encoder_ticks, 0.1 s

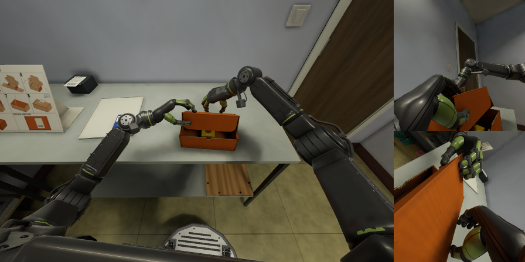R joints 71 15 -58 61 81 -69 -54, 617 -23 912, 22 -1 -97, 9 100 1, 49, tips 14 17 124, 20 80 125, 4 82 125, -12 84 122, -27 87 109. L joints 24 33 -21 99 116 -43 -35, 495 74 975, 6 -89 -45, -62 32 -72, 34, tips 19 -25 124, 21 -74 125, 4 -73 125, -12 -78 121, -27 -71 109. Torso joints 382. Base. Head 6 49. Camera 100 8 1348, 66 7 -75, 10 -99 0
2856,2221,1392,2743,2968,1258,1439,49,14,17,124,20,80,125,4,82,125,-12,84,122,-27,87,109,2320,2425,1812,3176,3369,1557,1651,34,19,-25,124,21,-74,125,4,-73,125,-12,-78,121,-27,-71,109,382,0,0,2048,2114,2601

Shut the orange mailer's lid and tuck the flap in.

2851,2222,1392,2745,2969,1259,1437,54,15,13,124,21,83,125,4,83,125,-12,85,122,-27,87,109,2283,2402,1839,3172,3381,1537,1562,35,15,-24,124,21,-72,125,4,-73,126,-12,-78,121,-27,-71,109,381,0,0,2048,2114,2601
